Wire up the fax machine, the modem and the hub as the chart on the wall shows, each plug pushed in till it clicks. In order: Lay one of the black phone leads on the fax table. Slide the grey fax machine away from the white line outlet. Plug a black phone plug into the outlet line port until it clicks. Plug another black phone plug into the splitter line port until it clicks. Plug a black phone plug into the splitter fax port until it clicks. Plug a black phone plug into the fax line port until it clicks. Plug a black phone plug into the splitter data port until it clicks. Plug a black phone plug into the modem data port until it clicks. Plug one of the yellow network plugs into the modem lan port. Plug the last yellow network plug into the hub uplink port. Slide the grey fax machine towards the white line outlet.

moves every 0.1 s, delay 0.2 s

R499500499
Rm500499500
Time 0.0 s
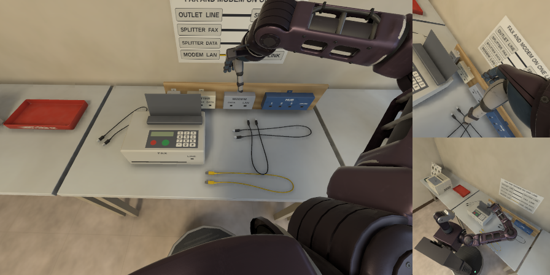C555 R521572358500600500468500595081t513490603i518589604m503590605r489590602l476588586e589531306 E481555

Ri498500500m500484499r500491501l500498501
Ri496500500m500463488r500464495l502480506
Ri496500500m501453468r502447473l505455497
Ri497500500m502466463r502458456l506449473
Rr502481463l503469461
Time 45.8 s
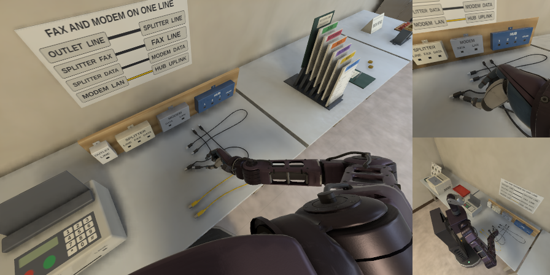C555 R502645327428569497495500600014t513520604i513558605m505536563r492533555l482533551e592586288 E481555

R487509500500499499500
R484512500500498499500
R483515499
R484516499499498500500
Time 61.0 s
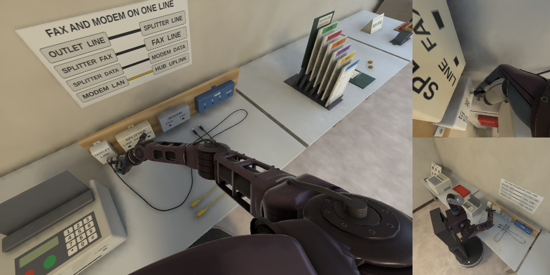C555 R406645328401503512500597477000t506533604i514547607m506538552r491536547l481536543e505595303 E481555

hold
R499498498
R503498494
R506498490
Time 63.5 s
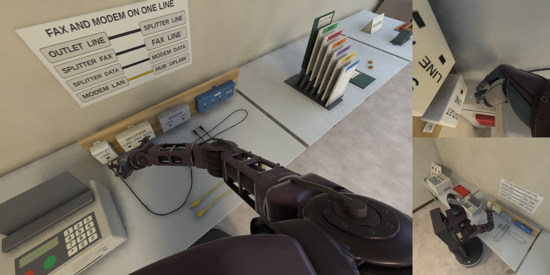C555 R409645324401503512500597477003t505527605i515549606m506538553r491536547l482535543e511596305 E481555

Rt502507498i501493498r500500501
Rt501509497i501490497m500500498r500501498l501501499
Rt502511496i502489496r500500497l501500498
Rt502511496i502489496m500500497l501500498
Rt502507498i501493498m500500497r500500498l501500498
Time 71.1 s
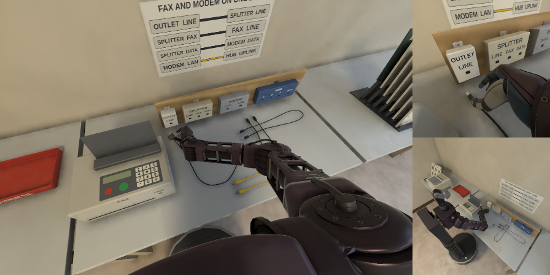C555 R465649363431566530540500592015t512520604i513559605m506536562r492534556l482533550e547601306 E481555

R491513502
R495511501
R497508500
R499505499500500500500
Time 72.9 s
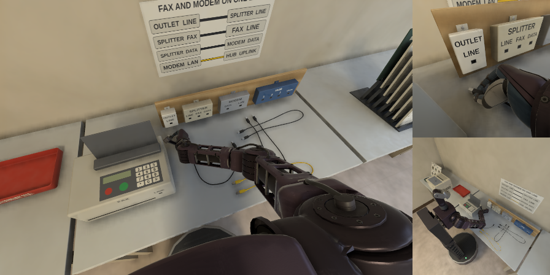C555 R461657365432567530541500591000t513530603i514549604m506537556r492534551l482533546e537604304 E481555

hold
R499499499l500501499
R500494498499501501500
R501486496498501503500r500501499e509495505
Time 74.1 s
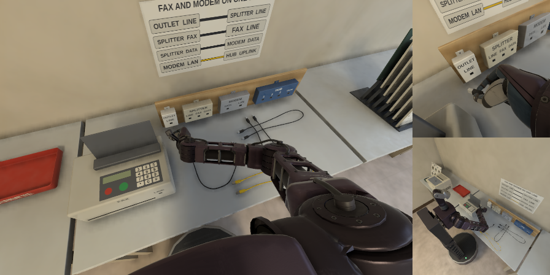C555 R465637353424559528547519586000t513530603i513548605m506538553r491536547l482535543e552600305 E481555

R509480479487508515500e513514478
R507485483487508515500t502515494i502485494e510512481
R506489486487508515500e508512481
R504492489487508516500t503513495i501487495e505513479
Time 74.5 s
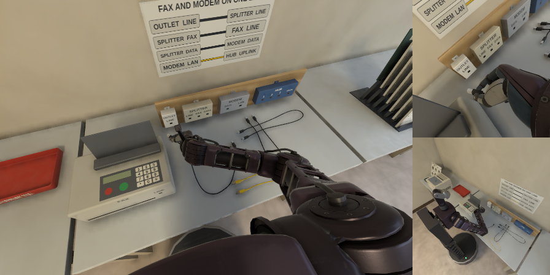C555 R469627343418550527549539578000t512531604i515548604m506538553r491536547l482535543e559604299 E481555

R503495491487508516500t503511496i502488495e502515476
R503497494487508515500t502510497i502489496e499516474
R502500497487508515500t502512496i502487495e496516474
R501503500487508515500t502514495i502486494e493515474
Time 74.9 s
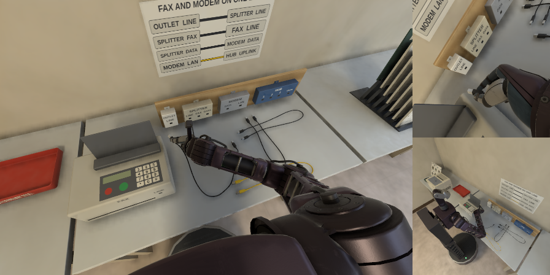C555 R471623338411536528545564562000t512531603i513548605m506538553r491536547l482535543e560609291 E481555

R500506503488508515500t503516494i503484493e491514475
R499508505488508515500e488514476
R498511509488508515500e485513479
R496514512487508515500e486509485
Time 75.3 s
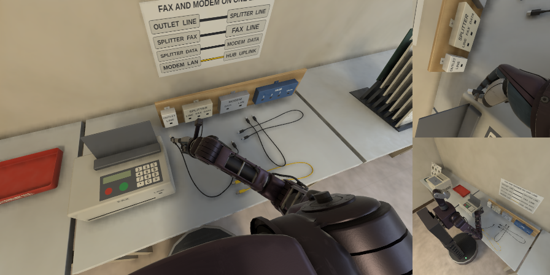C555 R472623338408523533537581545000t512531604i513548605m506538553r491536547l482535543e558615281 E481555

R495518517487508515500e487505494
R493523522487508515500e487502501
R491528530488507514500e483501508
R489531536488507514500e479498515
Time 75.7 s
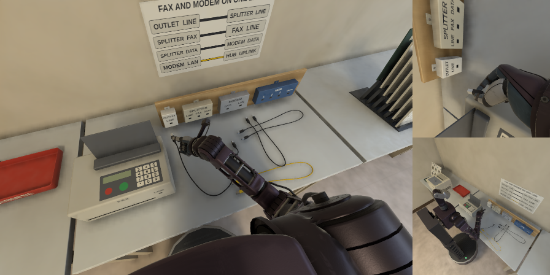C555 R471628343409511539523593528000t512531604i514548605m506538553r491536547l482535543e553618276 E481555

R488530536490506511500
R490526533492505509500
R491520526494504506500
R493514520496503504500
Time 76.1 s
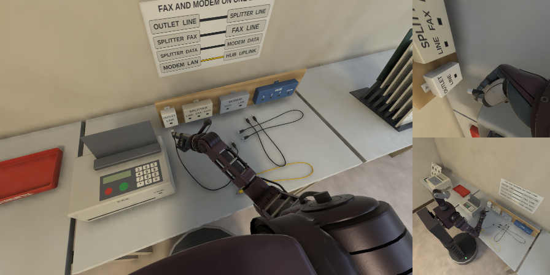C555 R467638355411501546507599511000t512531604i514548605m506538553r491536547l482535543e546618280 E481555

R495508513497502502500
R497504508t502513496i502487495
R498502504499500501500t502507498i501492498l500500499
R498501502t502506498i501494498
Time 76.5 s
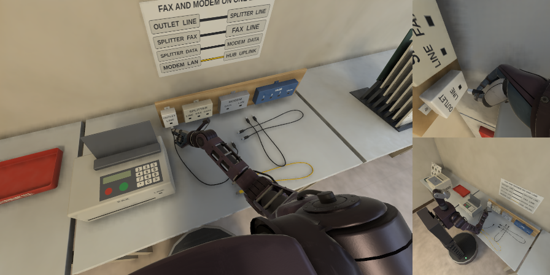C555 R465644364413498550500600505000t512531604i514548605m506538553r491536547l482535543e540616286 E481555

Ri501493498
Rm500500501l500500501
Ri501492498
hold
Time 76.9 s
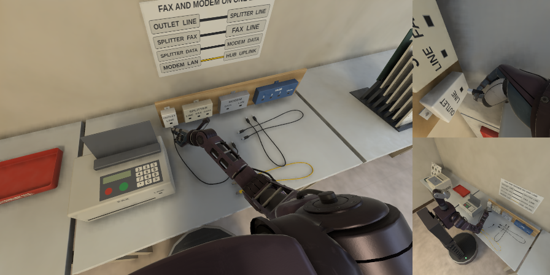C555 R464645365413497550499600504000t512530604i514549605m506538553r491536547l481535542e540615287 E481555

hold
hold
R499499503498497499500
R498498507497494497500
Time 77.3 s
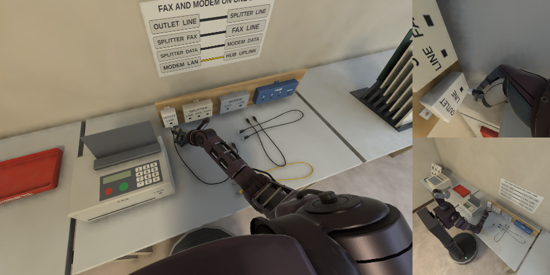C555 R464645365413497550499600504000t512530604i513548606m506537553r491536547l481535543e539615287 E481555

R498498510496492496500
R498498510496492496500
R499498508497495498500
R498498506
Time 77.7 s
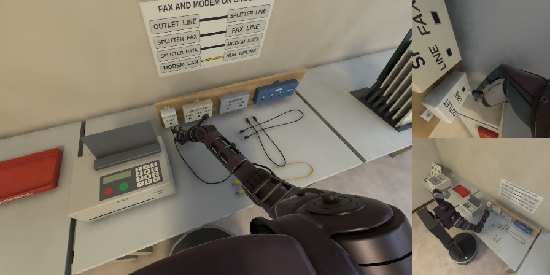C555 R464645367411501545502600501000t512530604i513548606m506537553r491536547l481535543e539613292 E481555

R498499504
R498500503
R498500503
Rt501508498i501491497
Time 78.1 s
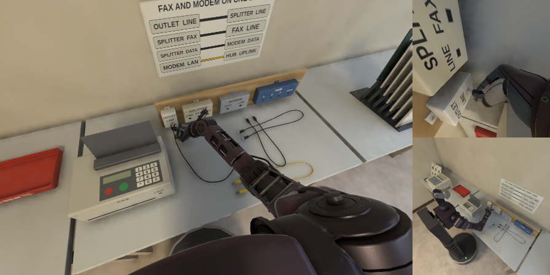C555 R463645370409504541503600498000t512530604i513548605m506537553r491536547l481535543e538610296 E481555

R498499502t502510497i502490496l501500500
Rt502512496i502488495
Rt503514495i503486494m500500499
Rt503515495i503485494
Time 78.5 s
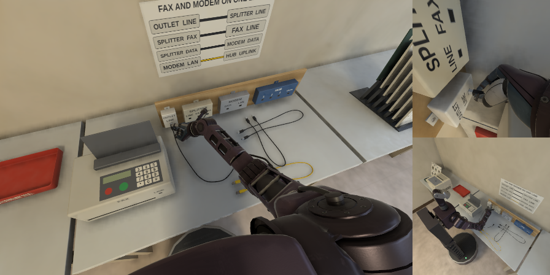C555 R463645371409504541503600498000t511530604i513548605m506537553r491536547l481535543e537610296 E481555

Rt504517494i503483493
R499499501500500500500t503516494
hold
hold
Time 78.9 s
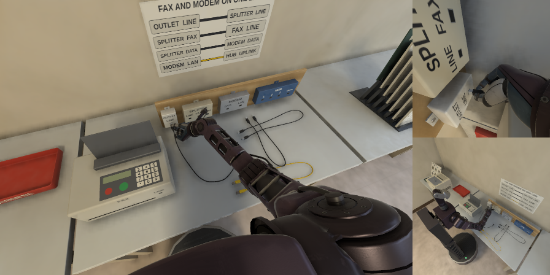C555 R463645371409504541504600498000t511532604i515548605m506537553r491536547l482535543e537610296 E481555

hold
hold
R497498502499500500500
R496497504499500499500
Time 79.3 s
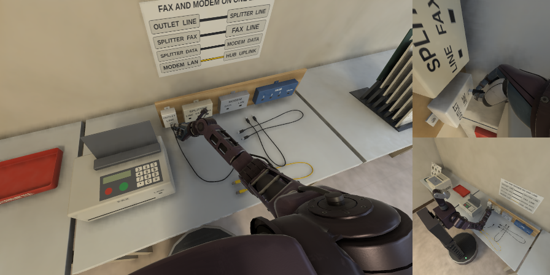C555 R463645371409504540504600498000t511532603i516549606m506537552r491536547l482535543e537610297 E481555

R496496506498500499500
R496496506
R496496506
R496497505500501500500
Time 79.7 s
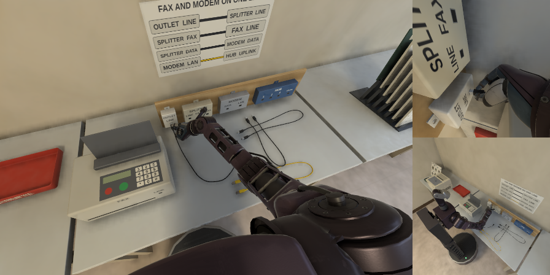C555 R463645372408506540505600495000t510533603i516549606m506537552r491536547l482535543e536609298 E481555

R496497504
hold
hold
R496496504499500500500
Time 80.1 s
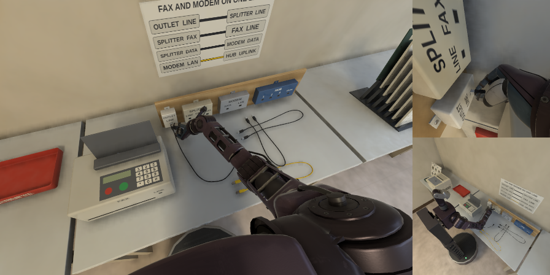C555 R463644372409507540505600495000t509534603i515549606m506537552r491536547l482535543e536608299 E481555

R496495504497500499500
R496494505495500498500
R496495505495500498500
hold
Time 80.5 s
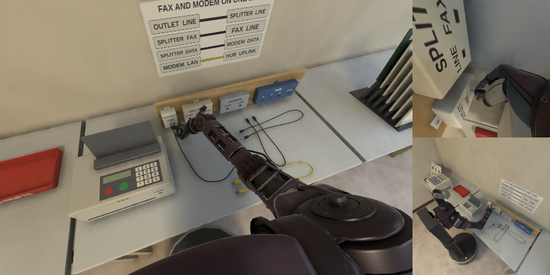C555 R463644372409509540506599491000t509534603i515550606m506537552r491536547l482535543e535608299 E481555

hold
hold
R496497502502507501500t505515495i501479491
R495497501503513501500e501508490
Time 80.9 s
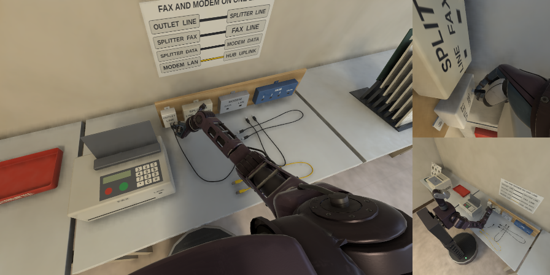C555 R463644373409512539508599487000t509534603i516550606m506537552r491536547l482535543e535606301 E481555

R495497500503517501500t505515494e499511486
R495498501504518501500e495511485
R495498501504518501500
R495498501504518501500
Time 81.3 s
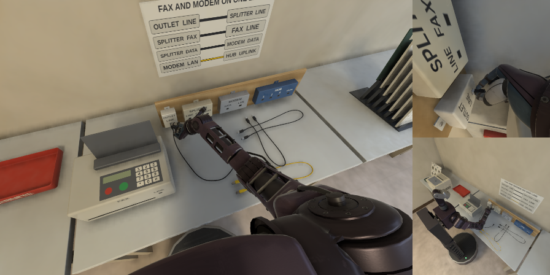C555 R462644372416511553506599488000t509535603i516550606m506537552r491536547l482535543e535609298 E481555

R495497502504518501500e475512476
R495497502504519501500e464512470
R496497502504519500500e455509466
R497498502504518500500e454503469
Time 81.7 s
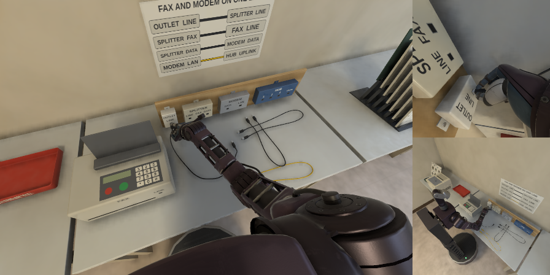C555 R462644372427509568503600491000t510535603i516551606m506537552r491536547l482535543e531613290 E481555

R498498502503513500500
hold
hold
hold
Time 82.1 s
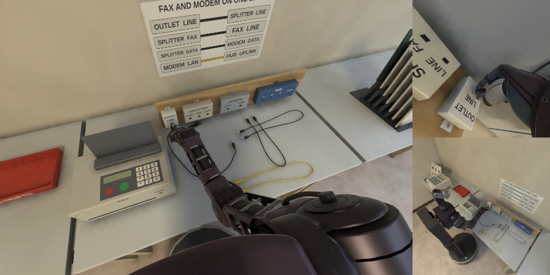C555 R462644372443506582501600494000t510535602i516552607m506537552r491536547l482535543e517616279 E481555

R499497506500501499500t505517492i502473487
R498496509498501499500t506523488i503468482
R497495511497501499500t506524488i504467482
R496495512497501499500t507524488i506467482
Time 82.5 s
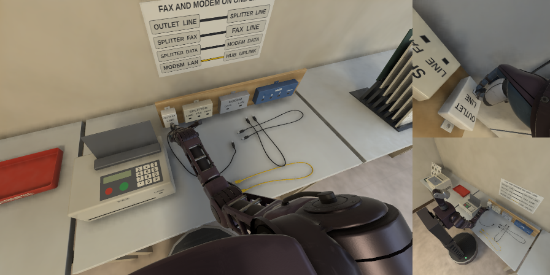C555 R462644373444507583502600493000t509536602i514551606m506537552r491536547l482535543e516616279 E481555

R495494513498501499500
R495494513498501499500
R495495513
R495495512500500499500
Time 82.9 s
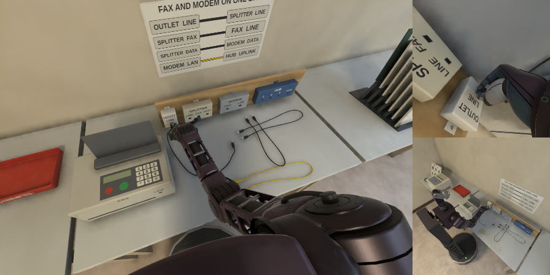C555 R462643374444512582503599488000t508536602i513551606m506537552r491536547l482535543e514614282 E481555

R495495512501500500500
hold
hold
R496497508
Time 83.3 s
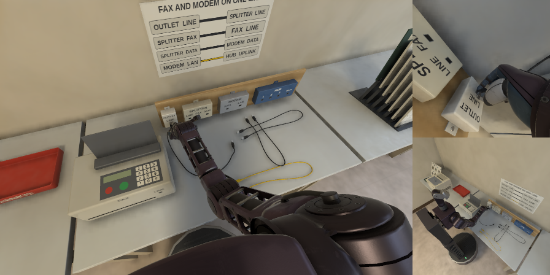C555 R461643375444516582505599484000t508536602i513551606m506538552r491536547l482535543e513613284 E481555

R497498505
R499499502
R500500499
R501501497
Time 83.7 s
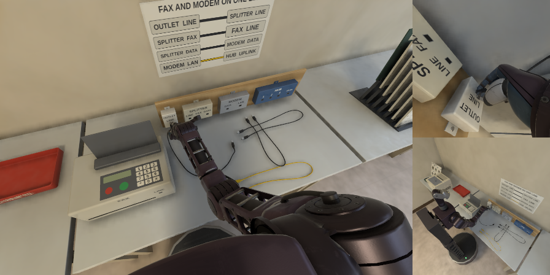C555 R462643375444515582504599485000t508536602i513551606m506538552r491536547l482535543e513614283 E481555

R501501496
R501501497t508526487
hold
hold
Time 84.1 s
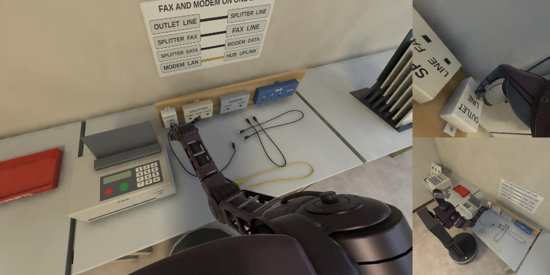C555 R462644373444514582504599486000t509534603i514550606m506537552r491536547l482535543e514614281 E481555

Rt507527486i506468482
Rt507521490i505474487m500500502r500500501
Rt505504497i501491495m500500504r500500503l500500502
Rt504489501i499506499m499499508r500499505l501498506
Rt504487501i500509499m499499505r500498507l500499504
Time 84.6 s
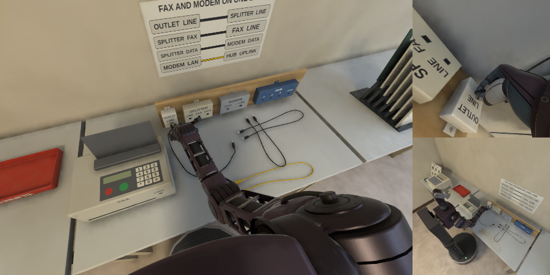C555 R462644373444513582504599486000t509534603i513550606m506537553r491536547l482535543e514614280 E481555

Rt503487501i499510500
Rt501493501i500506501m500500503l500500501
Rt500498500i500501500m500500502l500500501
Ri500499500m500500502
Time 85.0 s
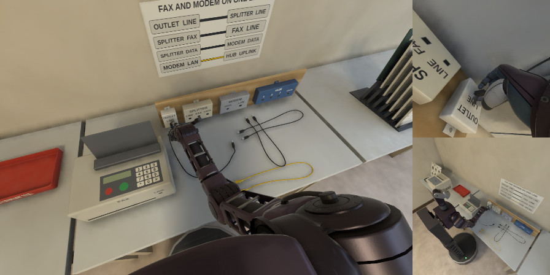C555 R463644373445514582504599486012t513522604i513557605m505536559r491534554l482534548e514615280 E481555

R502500497m500501502l500500501
R506500494
R512500490
R518500486
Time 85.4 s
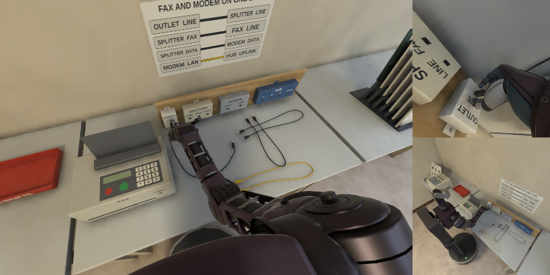C555 R463644373445514582504599486015t513520604i513559605m505536561r491534555l481534549e514615280 E481555

R525499482500500498500e522512483
R533497478500499494500e530513482
R542495481501497489500e532511484
R550495485501496484500
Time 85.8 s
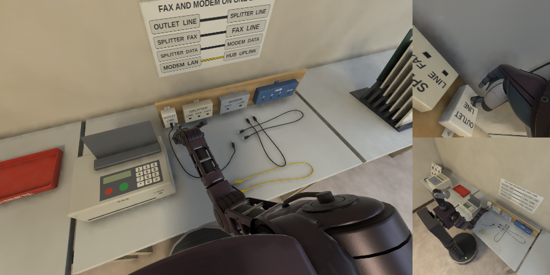C555 R469644368445514582505599486015t513520604i513559605m505537563r491534555l481534549e519618275 E481555

R553496492501495481500
R551497496501495479500
R547498500502495479500
R543499501502495479500
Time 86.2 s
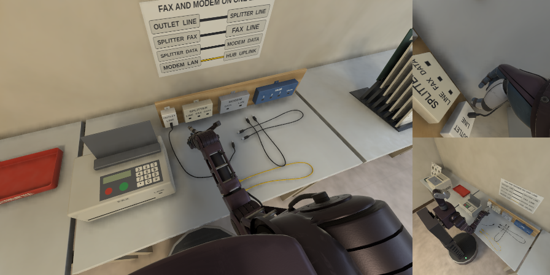C555 R486643362444523580523597488015t513520604i513559605m505537563r491534555l481534549e531621270 E481555

R541500502501495479500e530497507
R539500502501495479500
R538499503501495479500e520497503
R536500502501495479500e511499499
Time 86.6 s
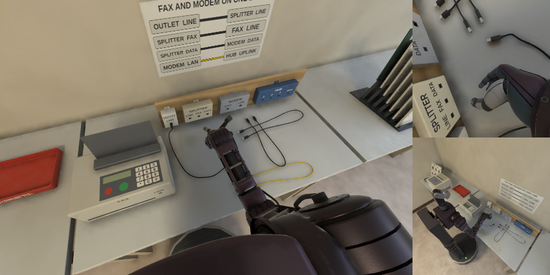C555 R504643362447537577548587492015t513520604i513559605m505537563r491534555l481534549e542621271 E481555

R535500502501496479500e506500497
R534500502502496479500e503501495
R534500503502495479500e504500495
R534501503501495479500e503501495
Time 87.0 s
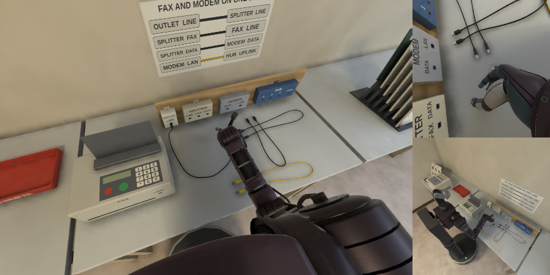C555 R518643363454549574571571497015t513520604i513559605m505537563r491534555l481534549e548620272 E481555

R535501504501495479500e501501494
R535501503501496479500e502501494
R536501503501495479500e504501493
R537502503502495479500e509500494
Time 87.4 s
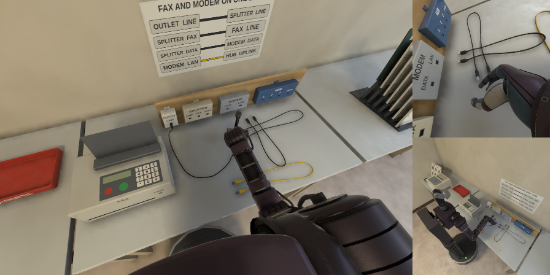C555 R531644364464559572587550503015t513520604i513559605m505537563r491534555l481534549e549621270 E481555

R539502504502495479500
R539502504502496479500
R535502504501496482500
R528501503501497485500
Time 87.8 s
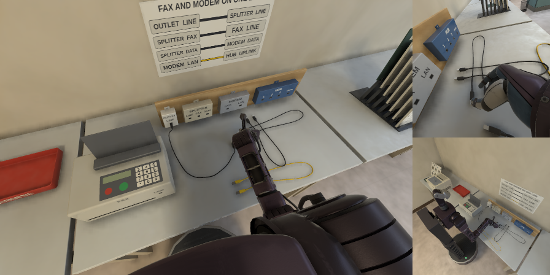C555 R546645365476566571597524510015t513520604i513559605m505537563r491534555l481534549e552620268 E481555

R517500502501498489500
R509500500501499492500
R503500500500499496500
hold
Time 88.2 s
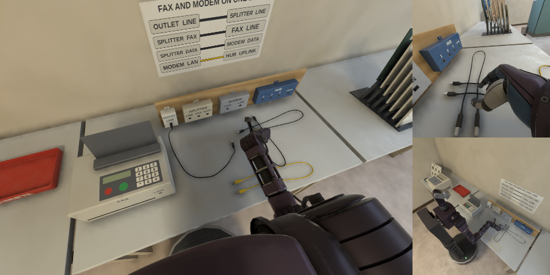C555 R558645367487569571599504514015t513520604i513559605m505537563r491534555l481534549e559619267 E481555

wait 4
R498499500
hold
hold
hold
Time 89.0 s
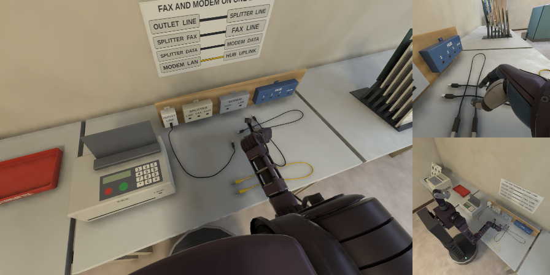C555 R559645367489570571599500515015t513520604i513559605m505537563r491534555l481534549e559619267 E481555

B499502500
B495511500
B488525500
B482539500
